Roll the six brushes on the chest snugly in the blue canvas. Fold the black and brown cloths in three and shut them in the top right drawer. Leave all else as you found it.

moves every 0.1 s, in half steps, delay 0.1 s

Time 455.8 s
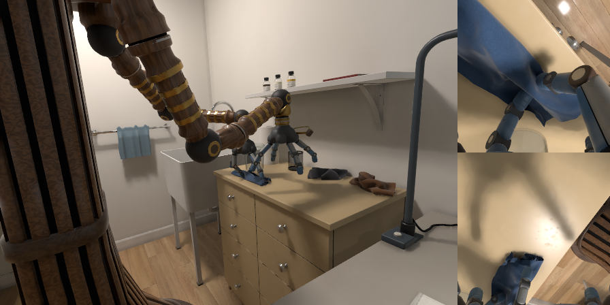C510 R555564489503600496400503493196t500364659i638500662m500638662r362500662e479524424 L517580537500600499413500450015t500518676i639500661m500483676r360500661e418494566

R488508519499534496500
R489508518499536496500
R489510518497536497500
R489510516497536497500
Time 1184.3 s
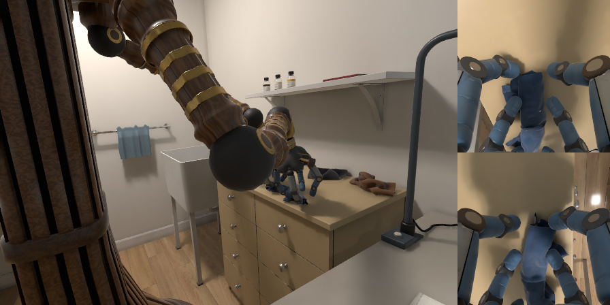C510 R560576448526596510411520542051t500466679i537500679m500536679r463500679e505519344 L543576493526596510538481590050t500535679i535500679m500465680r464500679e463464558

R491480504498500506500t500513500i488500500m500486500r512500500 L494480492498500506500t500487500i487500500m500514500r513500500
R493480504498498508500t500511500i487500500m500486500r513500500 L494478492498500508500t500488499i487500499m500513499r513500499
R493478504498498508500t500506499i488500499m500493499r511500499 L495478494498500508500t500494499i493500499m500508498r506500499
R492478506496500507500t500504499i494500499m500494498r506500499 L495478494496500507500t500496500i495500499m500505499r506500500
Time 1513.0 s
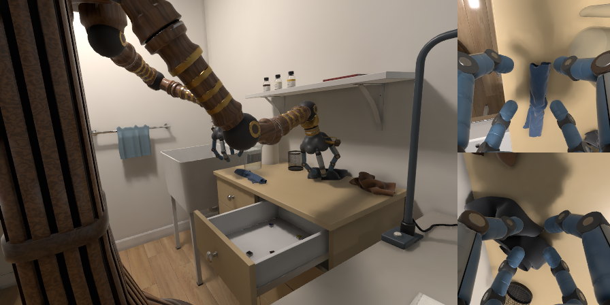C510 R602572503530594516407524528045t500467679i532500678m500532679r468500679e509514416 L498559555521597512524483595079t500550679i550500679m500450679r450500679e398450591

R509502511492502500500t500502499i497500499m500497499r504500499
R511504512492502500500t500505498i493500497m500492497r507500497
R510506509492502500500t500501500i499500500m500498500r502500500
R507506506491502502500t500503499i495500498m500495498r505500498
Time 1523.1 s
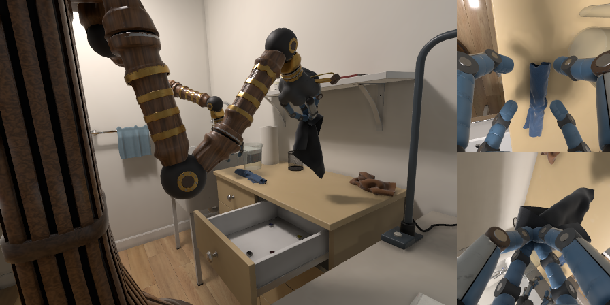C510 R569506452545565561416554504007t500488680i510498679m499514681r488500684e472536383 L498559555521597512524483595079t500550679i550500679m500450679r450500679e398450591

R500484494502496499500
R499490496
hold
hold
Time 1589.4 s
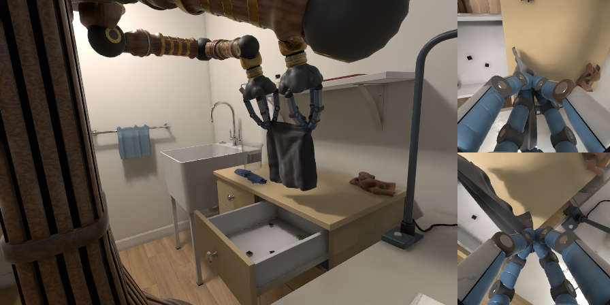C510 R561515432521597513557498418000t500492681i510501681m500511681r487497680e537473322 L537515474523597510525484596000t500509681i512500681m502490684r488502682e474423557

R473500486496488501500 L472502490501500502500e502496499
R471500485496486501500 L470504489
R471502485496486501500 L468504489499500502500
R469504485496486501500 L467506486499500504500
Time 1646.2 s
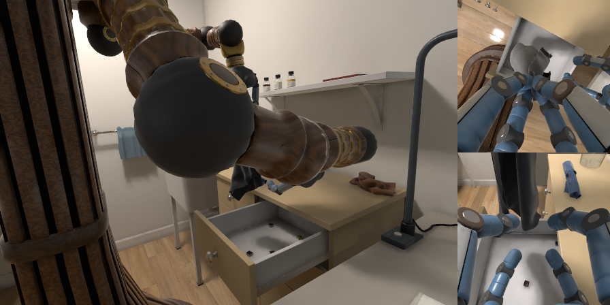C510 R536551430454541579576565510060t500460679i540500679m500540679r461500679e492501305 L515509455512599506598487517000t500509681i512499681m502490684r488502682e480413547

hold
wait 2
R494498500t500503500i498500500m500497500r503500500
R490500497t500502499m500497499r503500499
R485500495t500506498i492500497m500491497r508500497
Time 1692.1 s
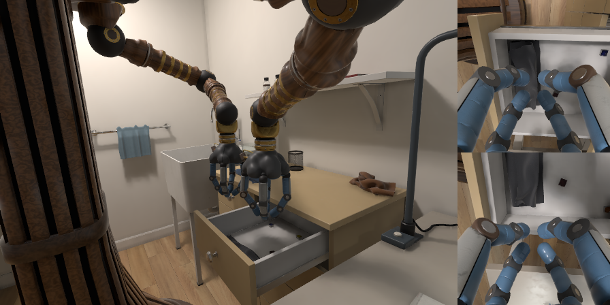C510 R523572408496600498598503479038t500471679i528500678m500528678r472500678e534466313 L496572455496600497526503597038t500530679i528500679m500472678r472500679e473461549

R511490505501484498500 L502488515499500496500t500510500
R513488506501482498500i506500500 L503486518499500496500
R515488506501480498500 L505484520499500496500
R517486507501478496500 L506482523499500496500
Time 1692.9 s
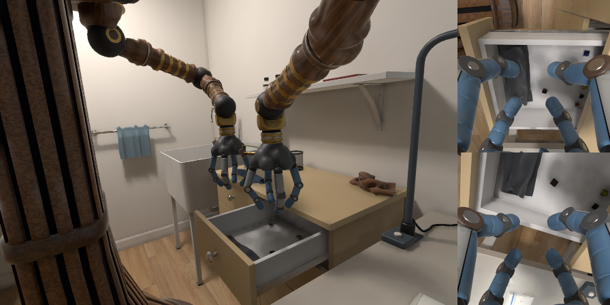C510 R531568411501600498599499511060t500460679i539500679m500539679r461500679e542455318 L499566463503600495526504596060t500539679i540500679m500460678r460500679e466455559

R524482509501466496500 L512480529500500494500
R526482512502464494500 L512480529500500494500e486478521
R528482510502464494500 L512480529498500493500e486474521
R528484510502464494500 L511480526498500493500e483478522
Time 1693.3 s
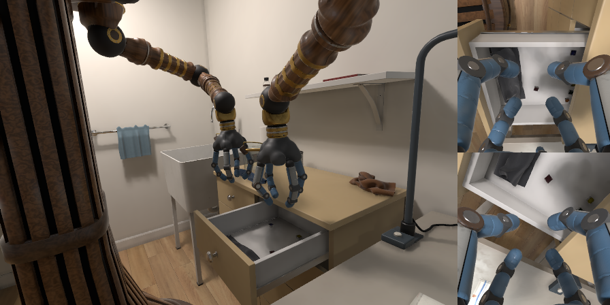C510 R538564413505600500592495539060t500460679i539500679m500539679r461500679e546446321 L503561470509599494526503596060t500539679i540500679m500460678r460500679e463450564

R528484510500462494500 L513480527498500493500
R528484510500462494500 L515482525498500493500
R526486512501462496500e517460522 L515484527498500493500
R526486512501462496500e517456522 L515482525498500493500
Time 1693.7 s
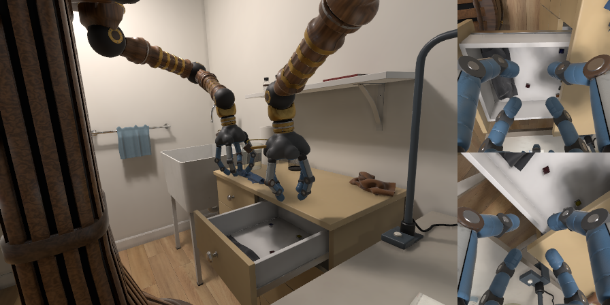C510 R545561416509600502576492564060t500460679i539500679m500539679r461500679e550438325 L507557476514599493527504596060t500539679i540500679m500460678r460500679e458447568

R528488510502464494500 L517482526495500494500
R528490512502464494500 L517484526493502494500
R528492512499462496500 L517484526492502493500
R526492512499462496500 L518482524492500493500
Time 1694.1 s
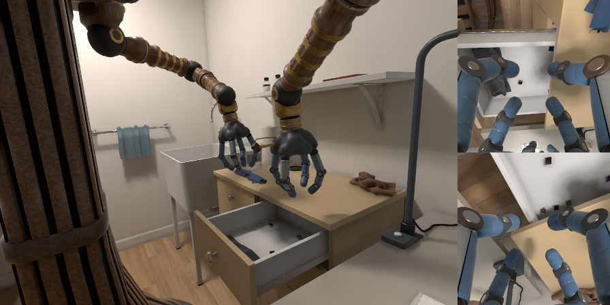C510 R551559418511599505558489581060t500460679i539500679m500539679r461500679e552430329 L511554480517598489528506596060t500539679i540500679m500460678r460500679e452444573

R526494512498464493500e516468530 L519484527492500493500
R526496512496464493500 L519484527493502494500
R528494512493464494500 L519484527493502494500
R528494512493464494500 L522486525492500493500
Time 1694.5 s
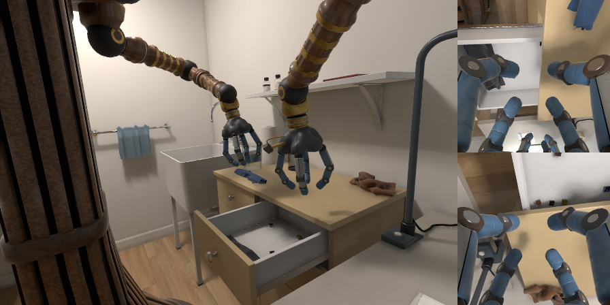C510 R557558421514599506532490594060t500460679i539500679m500539679r461500679e555423336 L516550486522596483529510595060t500539679i540500679m500460678r460500679e446442577

R526494512494464492500e506498514 L522486525492500493500
R524496511494464492500e504510509 L520486525492500493500
R526496510493464494500e507496519 L520486523494500492500
R528496512493462494500e506498514 L521486521493502494500
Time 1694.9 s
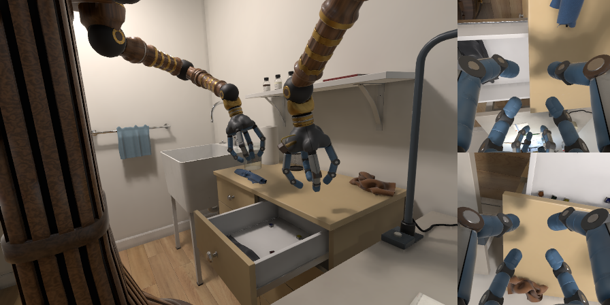C510 R564558423517598506504493600060t500460679i539500679m500539679r461500679e556422339 L521548491526594478530514594060t500539679i540500679m500460678r460500679e441441581

R525496514494462492500e504510509 L521488521493502494500
R526496512494464492500e505500512 L520490518493500494500
R526496512493464494500e506498516 L516492517495500494500
R526494512493464494500e503506505 L514490517495500496500
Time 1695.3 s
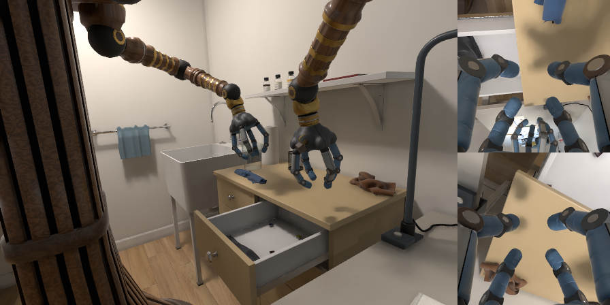C510 R570557426520598506475499597060t500460679i539500679m500539679r461500679e557421341 L527545495530592473531517593060t500539679i540500679m500460678r460500679e438440582

R526496512496464493500e503508511 L511492512495500496500
R526496512496464493500e506492516 L512492510
R524498511494464492500e503508505 L508496507499500498500
R526496512494464492500e502516507 L507496506497502497500
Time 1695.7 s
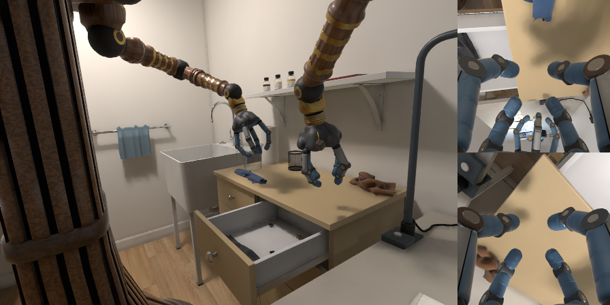C510 R577557429523597508449505586060t500460679i539500679m500539679r461500679e558422342 L530544498531590471532519593060t500539679i540500679m500460678r460500679e436439583

R524498509493464494500
R524496511494464492500e504502514
R521498513496466493500e501514498
R522496509495470494500e502508507
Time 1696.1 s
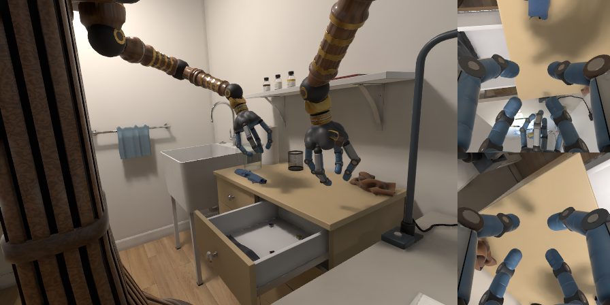C510 R583557432525596511426512566060t500460679i539500679m500539679r461500679e558423343 L530544498532590469533520592060t500539679i540500679m500460678r460500679e436439583

R521496508495472494500e504496514
R516498509495472494500e502510507
R516496509495474494500e499520496
R515498506497478495500
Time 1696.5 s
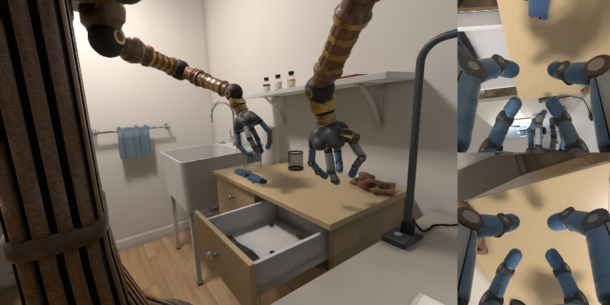C510 R587556433526596512415517550060t500460679i539500679m500539679r461500679e558424344 L530544498532590469533520592060t500539679i540500679m500460678r460500679e436440583

R513498506497480495500
R511496505497482497500
R508498507497484497500
R508498507499486498500
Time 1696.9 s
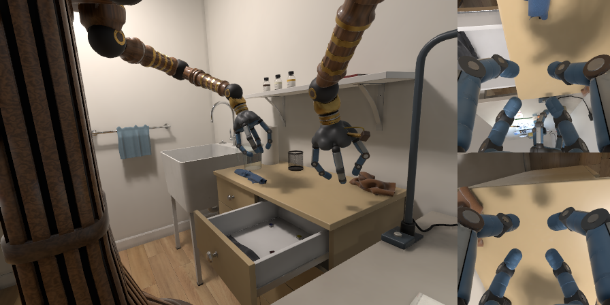C510 R591556435527595514408520535060t500460679i539500679m500539679r461500679e559422346 L530544498532590469533520592060t500539679i540500679m500460678r460500679e435440583

R505498504499488498500e501506502
R504498501499490498500
R502498501e501510502
Re500512500
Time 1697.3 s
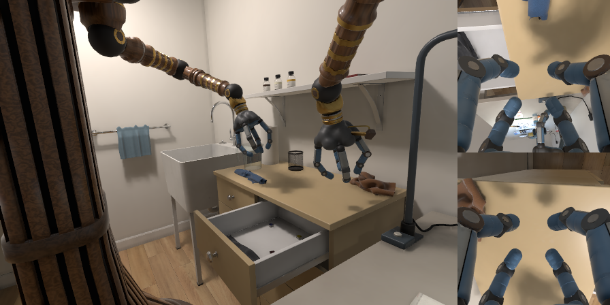C510 R592556436527595515406522528060t500460679i539500679m500539679r461500679e558423345 L530544498532590469533520592060t500539679i540500679m500460678r460500679e436439583

R498498501
hold
hold
hold
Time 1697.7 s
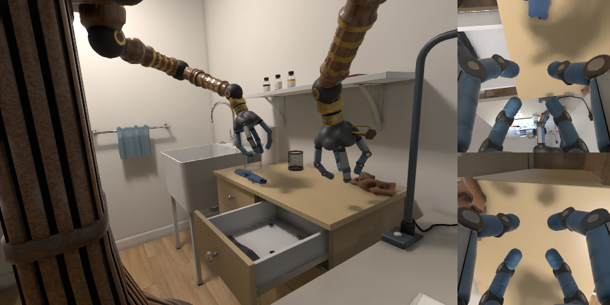C510 R592556436527595515406522528060t500460679i539500679m500539679r461500679e558423345 L530544498532590469533520592060t500539679i540500679m500460678r460500679e435440583

Re499516496
Re494538479
Re489556472
Re486562469
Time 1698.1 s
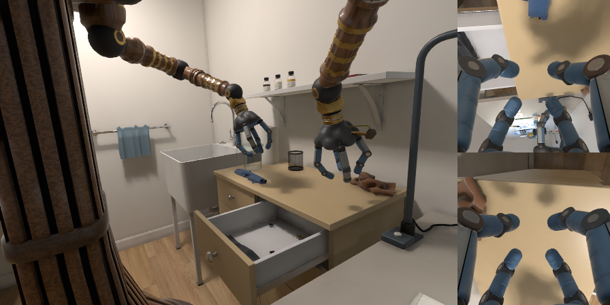C510 R592556436527595515406522528060t500460679i539500679m500539679r461500679e557430340 L530544498532590469533520592060t500539679i540500679m500460678r460500679e435440583

Re484566470
Re481570472
Re480572477
Re478570481
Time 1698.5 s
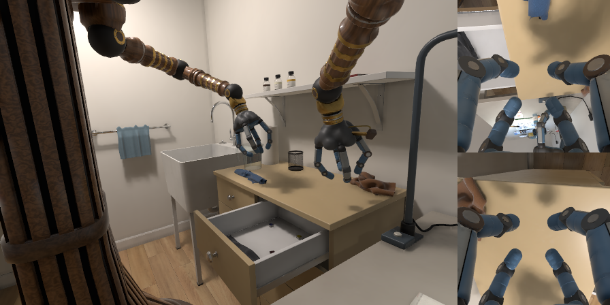C510 R592556436526595515406521528060t500460679i539500679m500539679r461500679e552444333 L530544498532590469533520592060t500539679i540500679m500460678r460500679e435440583

Re477570485
Re475570486
Re474570490
Re473570494
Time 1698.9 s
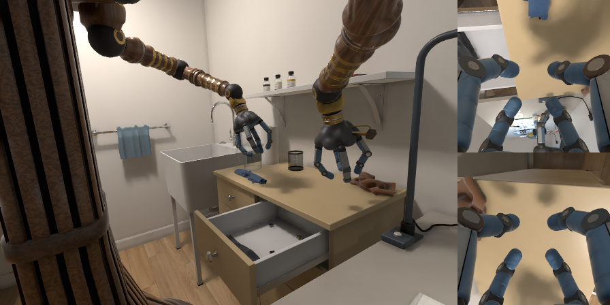C510 R592556436526595515406521528060t500460679i539500679m500539679r461500679e547459329 L530544498532590469533520592060t500539679i540500679m500460678r460500679e436440583

Re471570498
Re470570502
Re469570506
Re467568507
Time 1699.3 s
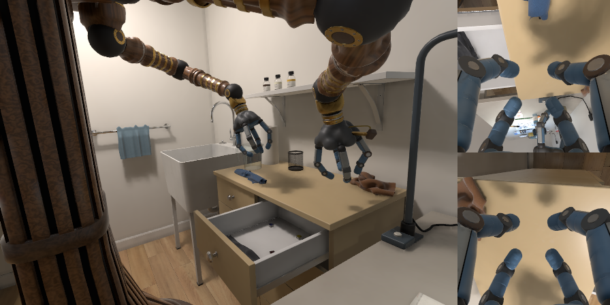C510 R592556436526595515406521528060t500460679i539500679m500539679r461500679e539474327 L530544498532590469533520592060t500539679i540500679m500460678r460500679e436440583

Re467566513
Re466564515
Re465564519
Re466562523
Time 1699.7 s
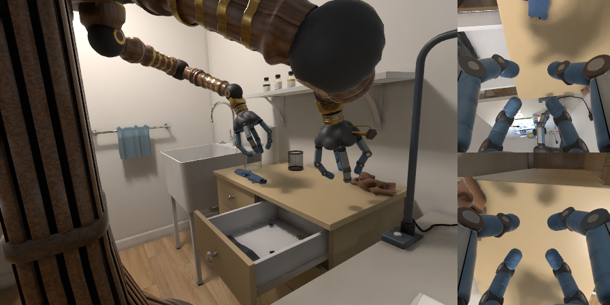C510 R592556436526595516406521528060t500460679i539500679m500539679r461500679e531488329 L530544498532590469533520592060t500539679i540500679m500460678r460500679e436440583

Re465560525
Re465558527
Re466556532
Re465552534
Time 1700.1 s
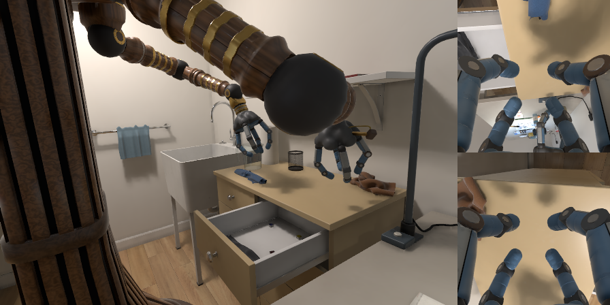C510 R592556436526595516406521528060t500460679i539500679m500539679r461500679e523501334 L530544498532590469533520592060t500539679i540500679m500460678r460500679e436440583

Re466550536
Re466548538
Re467544540
Re467540542
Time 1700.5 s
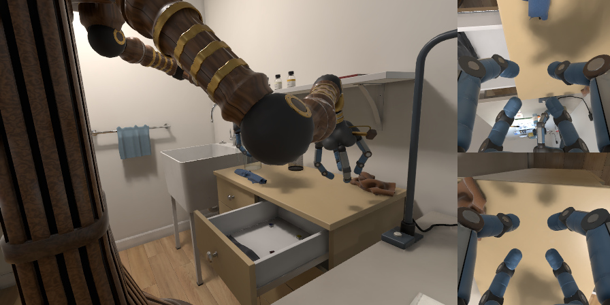C510 R592556436526595516406521528060t500460679i539500679m500539679r461500679e515511341 L530544498532590469533520592060t500539679i540500679m500460678r460500679e436440583

Re469538543
Re471536543
Re472532544
Re472528544
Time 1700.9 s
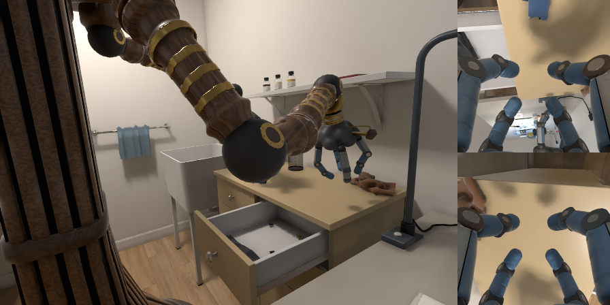C510 R592556436526595516406521528060t500460679i539500679m500539679r461500679e507519350 L530544498532590469533520592060t500539679i540500679m500460678r460500679e436440583

Re474526545
hold
hold
R499498498e500500506
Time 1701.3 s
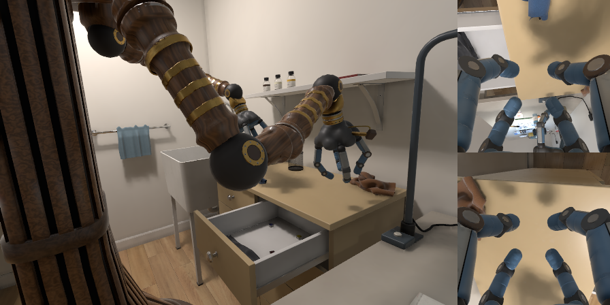C510 R592556436527595515406522528060t500460679i539500679m500539679r461500679e503523356 L530544498532590469533520592060t500539679i540500679m500460678r460500679e436440583

hold
hold
hold
R505500504
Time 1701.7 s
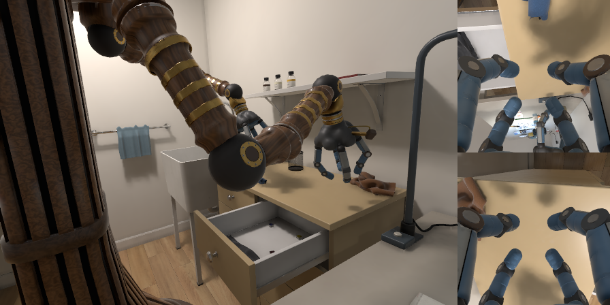C510 R592556436527595515406522528060t500460679i539500679m500539679r461500679e502523356 L530544498532590469533520592060t500539679i540500679m500460678r460500679e436440583

R515502506501500498500
R522506509
R528510510501500496500
R533510514503500497500
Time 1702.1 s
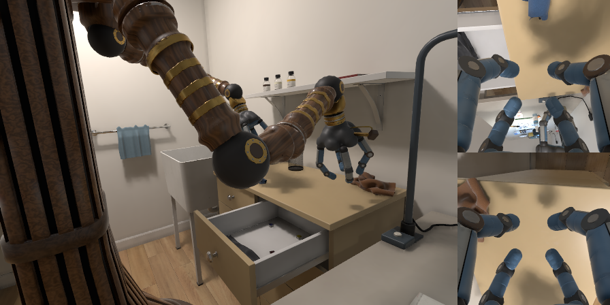C510 R596558438528595515407523528060t500460679i539500679m500539679r461500679e506522357 L530544498532590469533520592060t500539679i540500679m500460678r460500679e436440583

R537512517503500497500
R541512518504500495500
R542514519504500495500
R543514517502500494500
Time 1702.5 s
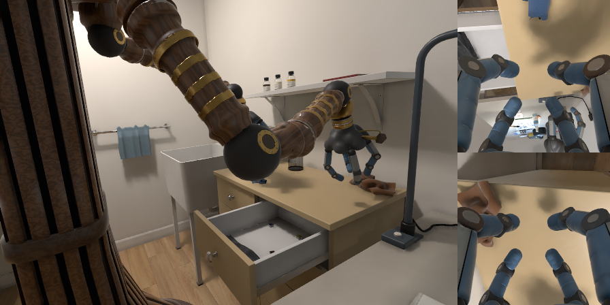C510 R607561442530594517407524529060t500460679i539500679m500539679r461500679e512518359 L530544498532590469533520592060t500539679i540500679m500460678r460500679e436440583

R541514518502500494500
R539516518
R541516516503500497500
R541516518
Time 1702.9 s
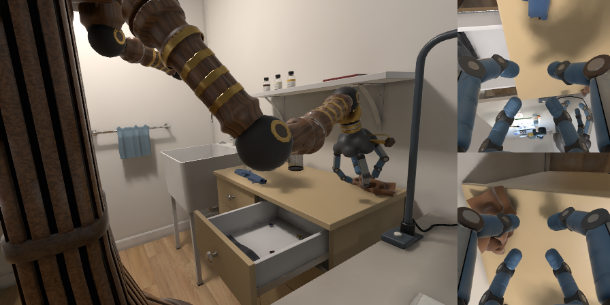C510 R616565446532593518408526529060t500460679i539500679m500539679r461500679e518514362 L530544498532590469533520592060t500539679i540500679m500460678r460500679e436440583

R538514520
R533514516
R530512513
R522510511
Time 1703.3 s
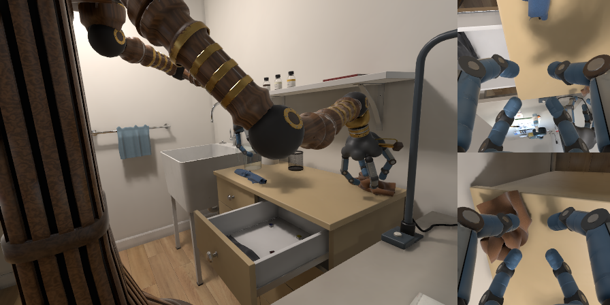C510 R624569450532593519408526529060t500460679i539500679m500539679r461500679e524510367 L530544498532590469533520592060t500539679i540500679m500460678r460500679e436440583

R515506506
R505502504
R500498500
hold
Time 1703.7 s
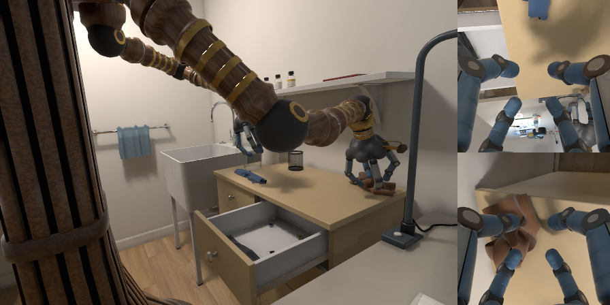C510 R627570451532593519408526529060t500460679i539500679m500539679r461500679e526509368 L530544498532590469533520592060t500539679i540500679m500460678r460500679e436440583

hold
R504498501501500498500t500503500i498500500m500496499r504500499
R511498505501500496500t500505500i496500500m500495499r506500499
R518496509502500494500t500505500i496500500
R522496511504500493500t500501500i499500500m500499500r501500500
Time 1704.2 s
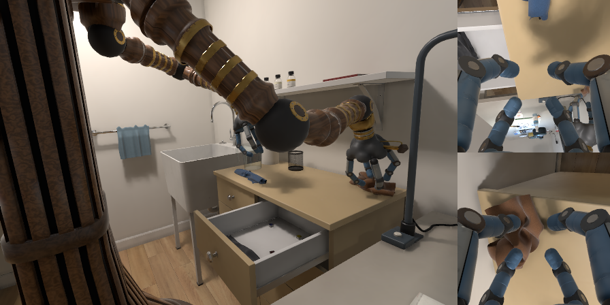C510 R629570452534592519408528529053t500464679i537500679m500536679r465500679e527508369 L530544498532590469533520592060t500539679i540500679m500460678r460500679e436440583

R528494512504500493500t500504498i495500498m500494498r505500498
R530494511504500493500t500501500i498500500m500499500r501500500
R530494511505500491500t500503499i496500499m500496499r504500499
R528496512505500491500t500506498i491500497m500492497r509500497
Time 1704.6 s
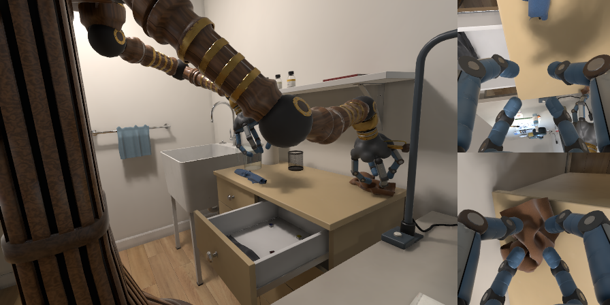C510 R636569455538590522410531530046t500467678i534500678m500532678r468500678e529506371 L530544498532590469533520592060t500539679i540500679m500460678r460500679e436440583

R530496513505500491500t500500501i500500501m500501501r498500501
R530496513505500491500
R528494512505500491500
R524494511505500491500t500498500
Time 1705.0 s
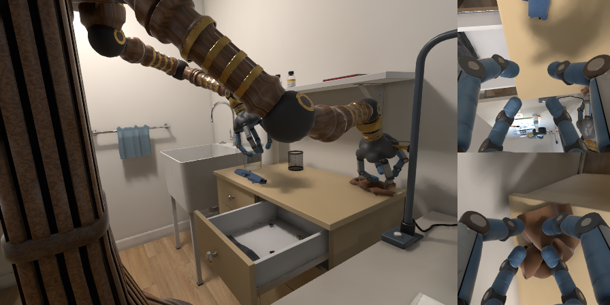C510 R644569459544586525412536531046t500467679i533500679m500533678r467500679e532504374 L530544498532590469533520592060t500539679i540500679m500460678r460500679e436440583

R519496508504500493500t500499500
R513496506
hold
R500496500501500498500
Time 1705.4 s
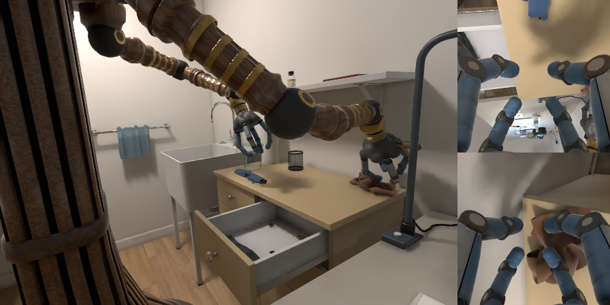C510 R647568460546584527413538532047t500466679i533500679m500533679r466500679e533503375 L530544498532590469533520592060t500539679i540500679m500460678r460500679e436440583

hold
hold
hold
R498500501t500499500i502500500m500502500r499500500
R497502503499500502500t500498500i503500500m500503500r498500500
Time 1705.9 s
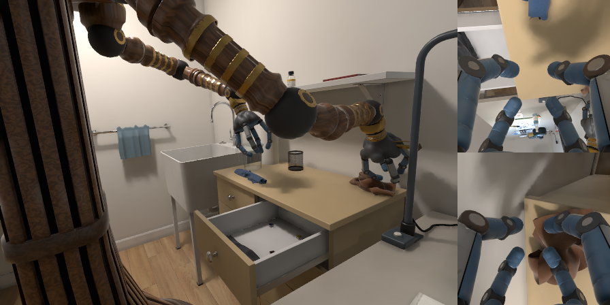C510 R647568460547584527413538532047t500466679i533500679m500533679r466500679e532503375 L530544498532590469533520592060t500539679i540500679m500460678r460500679e435440583

R498504506496500505500
R500504506496500507500
R501508504496500507500
R499512504495500509500
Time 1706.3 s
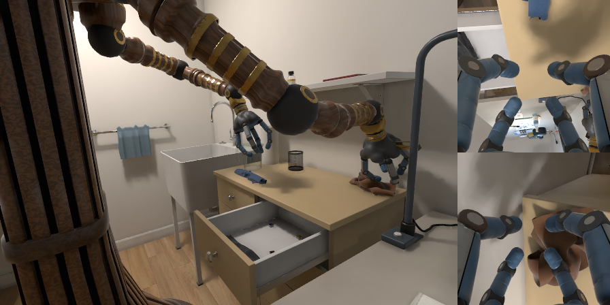C510 R647570461544586525412536531052t500464679i536500679m500536679r465500679e535500379 L530544498532590469533520592060t500539679i540500679m500460678r460500679e436440583

R501510504495500509500
R501510504496500507500
R501514502496500507500
R501516502496500507500
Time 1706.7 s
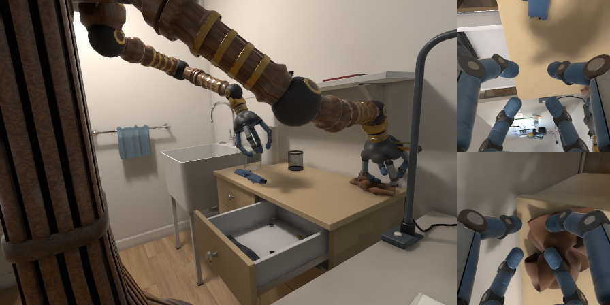C510 R648574462537590522409530530052t500464679i536500679m500536679r464500679e539495384 L530544498532590469533520592060t500539679i540500679m500460678r460500679e436440583

R502516501496500507500
R499516502496500505500
R500512500497500503500
R498510499497500503500
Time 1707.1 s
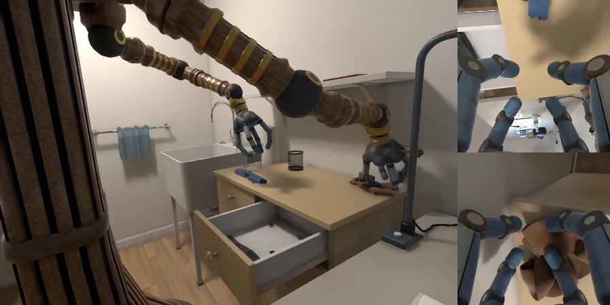C510 R649578463534592520408527529052t500464679i536500679m500536679r464500679e541492390 L530544498532590469533520592060t500539679i540500679m500460678r460500679e436440583

hold
R496498499
hold
hold
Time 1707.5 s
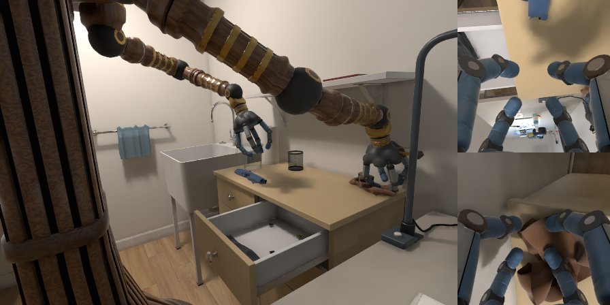C510 R649579463533593519408527528052t500464679i536500679m500535679r464500679e541491391 L530544498532590469533520592060t500539679i540500679m500460678r460500679e435440583

hold
Rm500500501
hold
Rt500505500i496500500m500497500r504500500
Ri495500500m500495500r505500500
R498500499t500505500i495500500m500495500r505500500
Rt500505500i495500500m500495500r505500500
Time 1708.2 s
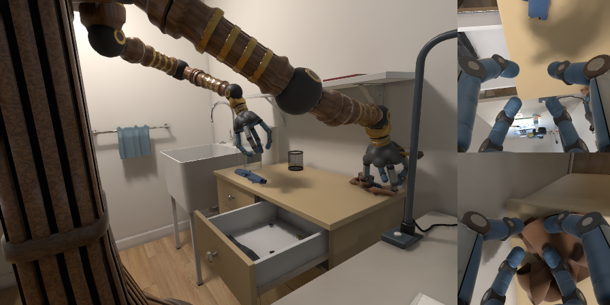C510 R649579463533593519408527528041t500470679i531500679m500530679r469500679e541491391 L530544498532590469533520592060t500539679i540500679m500460678r460500679e435440583

Rt500505500i495500500m500495500r505500500
Rt500505500i495500500m500495500r505500500
Rt500505500i495500500m500495500r505500500
Rt500505500i495500500m500495500r505500500
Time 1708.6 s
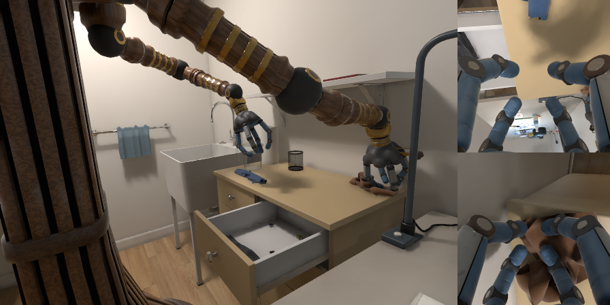C510 R649579463533593519408527528031t500475679i526500679m500526679r474500679e541491391 L530544498532590469533520592060t500539679i540500679m500460678r460500679e435440583

Rt500505500i494500500m500495500r506500500
Rt500505500i494500500m500494500r506500500
Rt500505500i494500500m500494500r506500500
Rt500505500i494500500m500494500r506500500
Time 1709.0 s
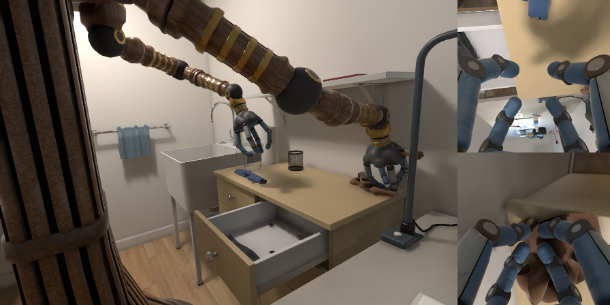C510 R649579463533593519408527528017t500482679i519500679m500519679r481500679e541491391 L530544498532590469533520592060t500539679i540500679m500460678r460500679e435440583

Rt500506500i494500500m500494500r506500500
Rt500506499i494500499m500494499r506500499
Rt500506499i493500499m500494499r507500499
Rt500505499i494500499m500494499r506500499
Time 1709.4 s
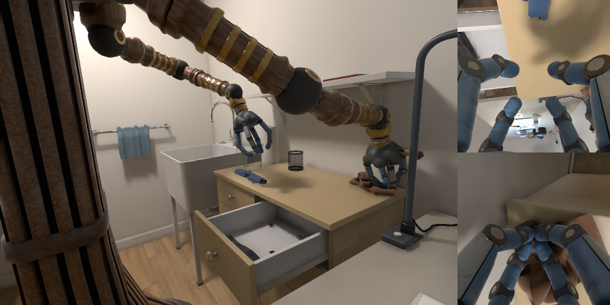C510 R649579463533593519408527528005t500488679i514500680m500513679r487500680e541491391 L530544498532590469533520592060t500539679i540500679m500460678r460500679e435440583

Rt500505500i494500500m500495500r506500500
Rt500506500i492500499m500494500r507500500
Rt500507499i490500500m500492501r509500500
Rt500509499i489499498m500490499r511500498
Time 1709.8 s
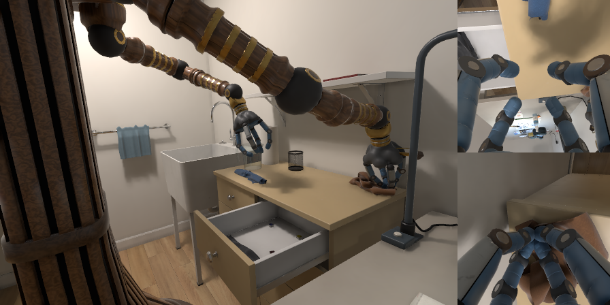C510 R649579463533593519408527528002t500490681i512501684m500512684r488500684e541491391 L530544498532590469533520592060t500539679i540500679m500460678r460500679e435440583

Rt500509498i490499496m500489496r510500496
Rt500511494i483500492m500483492r518500492
R496498499t500515490i476500488m500477488r525500488
Rt500516489i474499487m500475487r526499486
